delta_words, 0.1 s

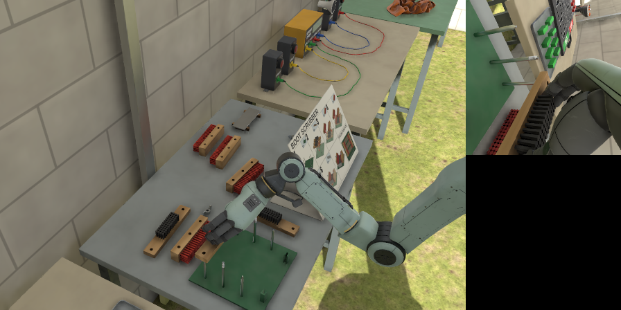R -13 981 886, -56 77 32, -51 -1 -86, 88, tips 20 6 149, 27 113 150, 5 114 150, -16 108 145. Base. Camera 1942, 1 63 78, 100 -1 0

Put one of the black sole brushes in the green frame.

R down 4 away 1 close 15t503542494i500472500m500484499r500500500 B500500500
